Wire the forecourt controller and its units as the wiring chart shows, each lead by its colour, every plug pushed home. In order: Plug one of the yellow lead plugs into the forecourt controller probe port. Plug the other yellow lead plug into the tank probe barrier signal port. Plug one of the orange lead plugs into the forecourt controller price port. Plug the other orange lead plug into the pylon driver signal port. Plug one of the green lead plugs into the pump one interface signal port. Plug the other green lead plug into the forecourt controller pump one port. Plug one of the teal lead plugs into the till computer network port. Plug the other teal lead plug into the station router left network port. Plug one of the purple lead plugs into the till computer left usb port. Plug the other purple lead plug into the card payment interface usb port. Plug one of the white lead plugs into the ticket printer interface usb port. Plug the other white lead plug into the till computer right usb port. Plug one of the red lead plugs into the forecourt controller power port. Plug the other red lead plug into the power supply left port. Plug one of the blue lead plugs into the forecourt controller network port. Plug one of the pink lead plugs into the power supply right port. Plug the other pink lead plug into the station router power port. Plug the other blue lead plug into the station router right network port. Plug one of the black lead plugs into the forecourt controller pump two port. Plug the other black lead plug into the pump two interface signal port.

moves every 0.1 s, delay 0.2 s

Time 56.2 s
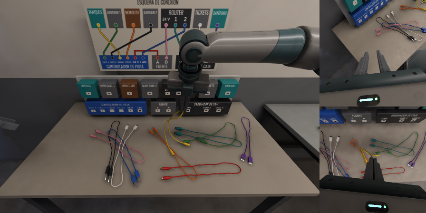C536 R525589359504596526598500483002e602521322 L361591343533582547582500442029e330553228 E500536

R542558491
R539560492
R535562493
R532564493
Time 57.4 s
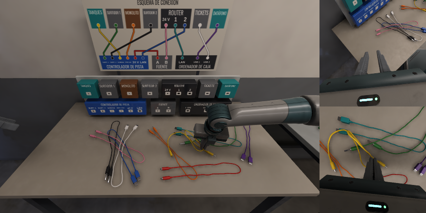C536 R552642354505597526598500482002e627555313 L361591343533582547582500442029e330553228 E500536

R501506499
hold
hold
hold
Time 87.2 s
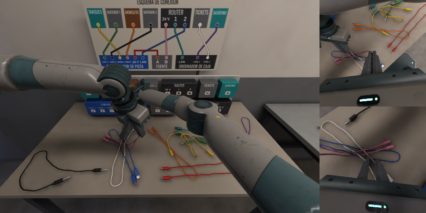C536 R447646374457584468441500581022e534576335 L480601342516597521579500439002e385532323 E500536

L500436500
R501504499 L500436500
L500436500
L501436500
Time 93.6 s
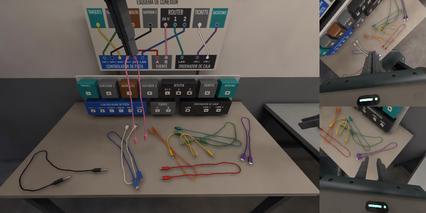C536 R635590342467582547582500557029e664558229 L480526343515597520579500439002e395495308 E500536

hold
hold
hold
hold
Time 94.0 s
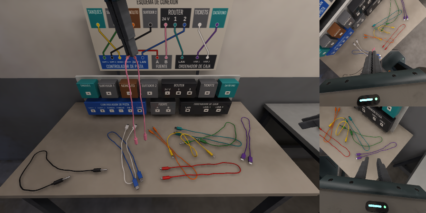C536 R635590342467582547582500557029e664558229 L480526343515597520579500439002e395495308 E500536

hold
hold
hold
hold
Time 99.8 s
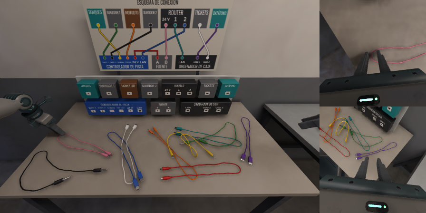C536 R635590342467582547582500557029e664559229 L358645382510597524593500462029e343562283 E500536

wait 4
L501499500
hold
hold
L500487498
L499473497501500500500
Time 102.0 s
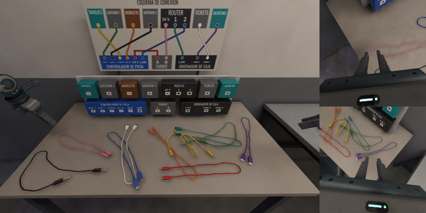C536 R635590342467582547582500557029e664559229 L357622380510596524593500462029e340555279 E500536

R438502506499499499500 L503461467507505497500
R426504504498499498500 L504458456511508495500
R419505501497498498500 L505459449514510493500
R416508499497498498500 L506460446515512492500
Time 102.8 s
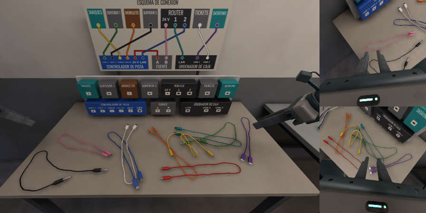C536 R591594345470585542581499559029e663553248 L359599355524588542586501448029e331556247 E500536

R417512491496497498500e469476574 L504485474
R417513489496497497500 L503491485502502498500
R417513488496497497500
R418514487496497497500
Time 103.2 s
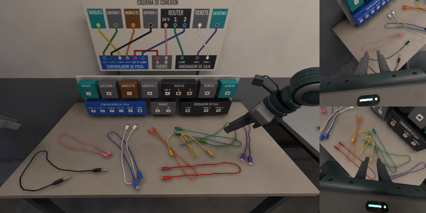C536 R563597343471588538579499561029e656545271 L360591344532582547582500443029e330558231 E500536

R418515486495497497500e436481579
R418516484495497497500e429481575
R419516483496497497500
R419517482496497497500
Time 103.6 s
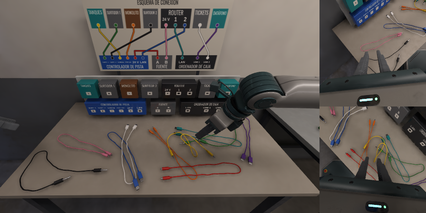C536 R535602339474591532577499564029e639538298 L361591343533582547582500443029e330558229 E500536

R420519481496497497500
R420521480496497497500
R421522479497497497500e406503542
R422524477497497498500e406506533
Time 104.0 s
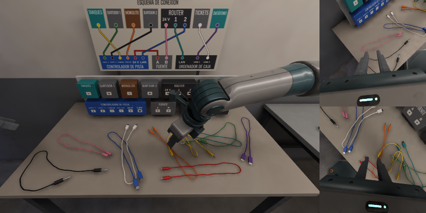C536 R505609333478594526575499567029e603534326 L361591343533582547582500443029e330558229 E500536

R424526476497497498500e407510525
R427531474497497498500e408517518
R431535474497498498500
R443538475498498499500
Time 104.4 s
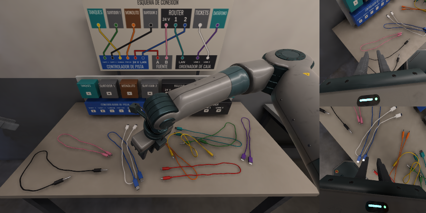C536 R482616327480596522573499569029e579536334 L361591343533582547582500443029e330558229 E500536

R457539479499499499500
R474535486
R487529492500499500500
R495518496 L501499499
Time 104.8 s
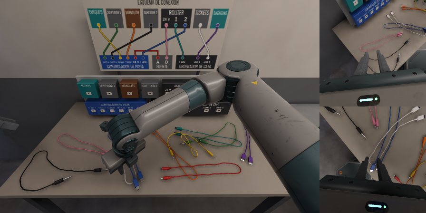C536 R462630319483597519571499570029e550546338 L361591343533582547582500443029e331558229 E500536

hold
hold
hold
hold
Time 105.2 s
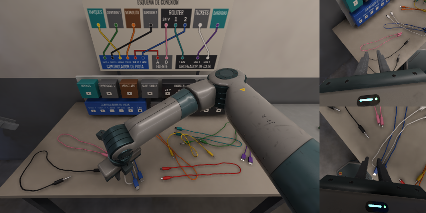C536 R460635318482597519571499570029e548549338 L361591343533582547582500443029e330558229 E500536

hold
hold
R502500499
R503500500 L502499499
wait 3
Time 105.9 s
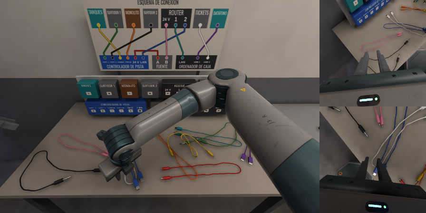C536 R461635318482597519571499571029e548550338 L361591343533582547582500443029e330558229 E500536

R501500499
hold
R501501499500502500485
R501507501500508500500
R500514502500515500500
R500517503500518501500
R499517502500517501500
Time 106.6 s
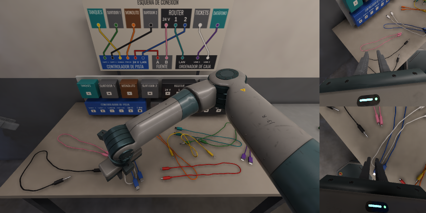C536 R461636318483597519573499569014e548550338 L361591343533582547582500443029e330558230 E500536

R500520501e491514499
R500524500500505500500e494515500
R501523500500502500500e495513499
R501517499e499512500
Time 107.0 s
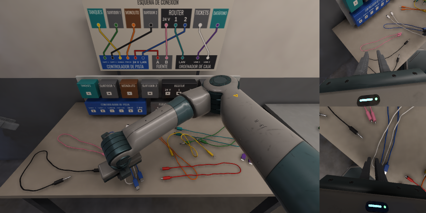C536 R461643319486597522585500553014e544556338 L361591343533582547582500443029e330558230 E500536

R501509499e499506500
R501504499
hold
hold
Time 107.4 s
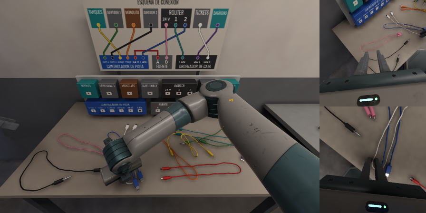C536 R461648319487597522585500552014e544559338 L361590343533582547582500443029e330558230 E500536

R501502499500500500485
hold
hold
hold
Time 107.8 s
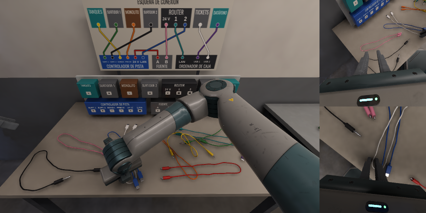C536 R461647320486597522585500552013e544559338 L361590343533582547582500443029e330558230 E500536

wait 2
R502501495500499500500
R504500489
R508498480500496500500
R512495473500494500500
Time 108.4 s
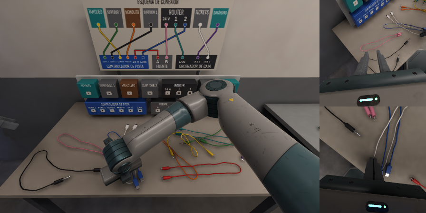C536 R461647319486596522585500553002e544559338 L361590343533582547582500443029e330558230 E500536

R516491473499490500500
R519487476500487500500
R520485482500487500500
R519485487500488500500
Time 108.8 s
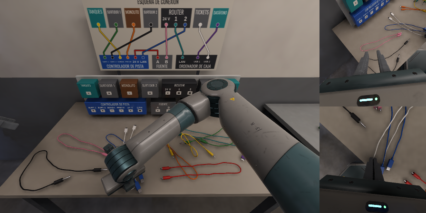C536 R465645310484596521579500561002e546557338 L361590343533582547582500443029e330558230 E500536

R515487492499492499500
R511490496499494499500
hold
hold
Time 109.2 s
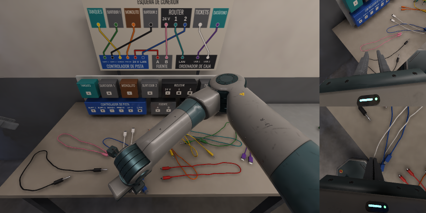C536 R470641307482597519572500569002e550554339 L361590343533582547582500443029e330558230 E500536

hold
hold
R501491501
R501482504
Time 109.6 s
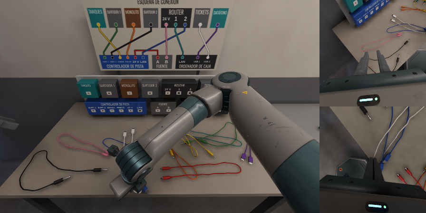C536 R471640307482597518571500570002e552552339 L361590343533582547582500443029e330558230 E500536

R501468508e508472498
R501459512e512464497
R500450516
R499447518
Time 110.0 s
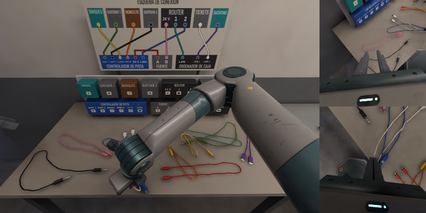C536 R471632309482597518571500570002e554545338 L361590343533582547582500443029e330558230 E500536

R499445520500501500500
R499445521
R499446523
R499446523501501501500
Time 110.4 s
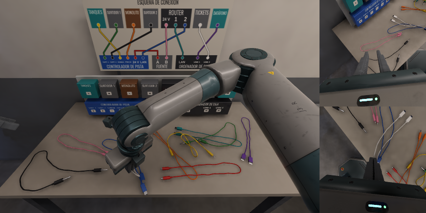C536 R471614316482597518571500570002e559533336 L361591343533582547582500443029e330558230 E500536

R499446523
R498446524501502500500
R498446524500502500500
R498447524500502500500e504473489
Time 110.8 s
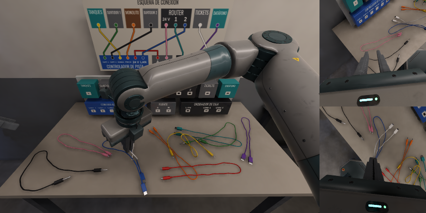C536 R470595324482597519572500569002e564523333 L361591343533582547582500443029e330558230 E500536

R498447524500502500500
R498446524501503500500
R498446525501503500500
R497446524501503500500
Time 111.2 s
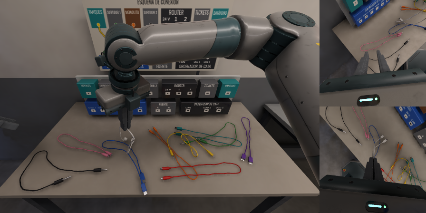C536 R469577333483597518574500567002e565514330 L361590343533582547582500443029e330558230 E500536

R497447525501504500500
R497447524500504500500
R498446524501504501500e489477488
R498446523501504501500e487476487
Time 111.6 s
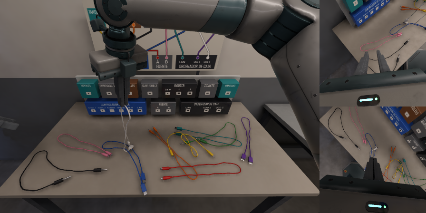C536 R468562340484597519576500565002e563509327 L361590343533582547582500443029e330558230 E500536

R498446523501505501500e485476486
R497446523501506500500e480477486
R497446523501506500500e476478485
R497446523501506500500e474479484
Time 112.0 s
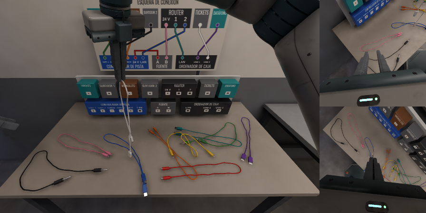C536 R467541350484597520580501560002e558500322 L361590343533582547582500443029e330558230 E500536

R498452519501505500500e474481485
R498459516501505500500
R499469512501504500500
R499478508501503500500
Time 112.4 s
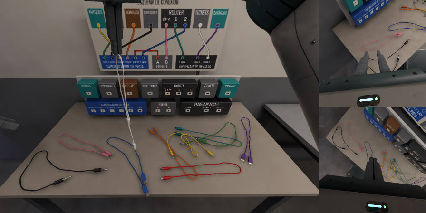C536 R466525357486597521583500555002e549493317 L361591343533582547582500443029e330558229 E500536

R501487504
hold
hold
hold
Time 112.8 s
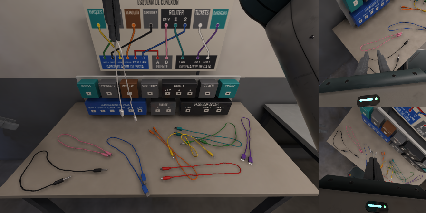C536 R465519359486597522585500553002e545492315 L361591343533582547582500443029e330558229 E500536

hold
hold
hold
hold
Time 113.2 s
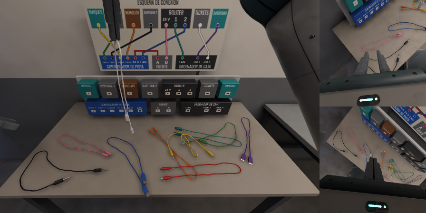C536 R465519359486597522585500553002e545491315 L361591343533582547582500443029e330558229 E500536

hold
hold
hold
hold
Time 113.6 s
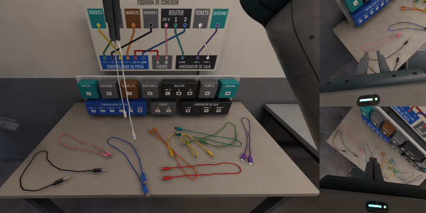C536 R465519359486597522585500553002e545491315 L361591343533582547582500443029e330558229 E500536

hold
hold
hold
hold
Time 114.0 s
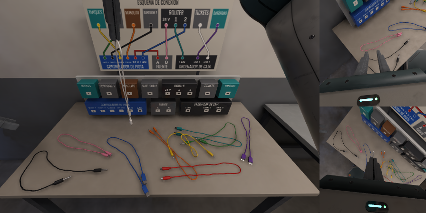C536 R465519359486597522585500553002e545491315 L361591343533582547582500443029e330558229 E500536

hold
hold
hold
hold
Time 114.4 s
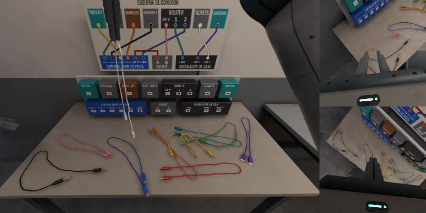C536 R465519359486597522585500553002e545491315 L361591343533582547582500443029e330558229 E500536

hold
hold
hold
hold
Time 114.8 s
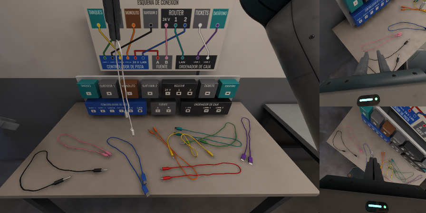C536 R465519359486597522585500553002e545491315 L361591343533582547582500443029e330558229 E500536

hold
hold
hold
hold
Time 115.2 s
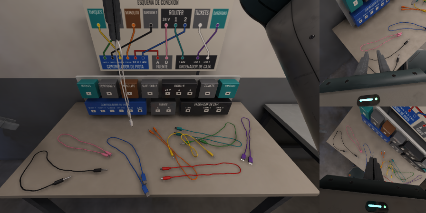C536 R465519359486597522585500553002e545491315 L361591343533582547582500443029e330558229 E500536

hold
hold
hold
hold
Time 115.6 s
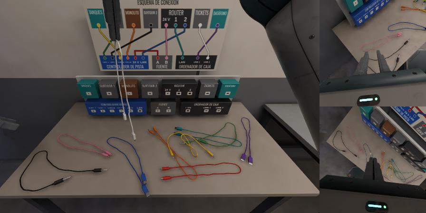C536 R465519359486597522585500553002e545491315 L361591343533582547582500443029e330558229 E500536

hold
hold
hold
hold
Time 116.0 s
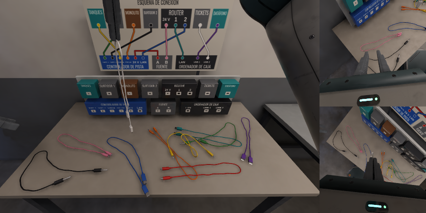C536 R465519359486597522585500553002e545491315 L361591343533582547582500443029e330558229 E500536

hold
hold
hold
hold
